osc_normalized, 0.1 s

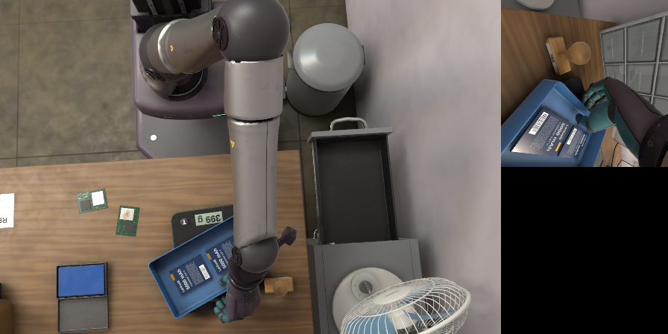R 550 88 322, -3 -55 -83, 91 33 -25, 20, tips 15 30 124, 21 67 123, 4 63 126, -13 64 121, -27 66 109. Camera 422 146 1250, -14 1 -99, 6 100 0

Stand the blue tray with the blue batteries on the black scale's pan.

[-0.010, -0.002, 0.084, -0.001, 0.001, 0.007, 0.44, 0.000, -0.010, 0.000, 0.000, 0.000, 0.000, 0.000, 0.009, 0.001, 0.000, 0.008, 0.000, 0.000, 0.008, 0.000]
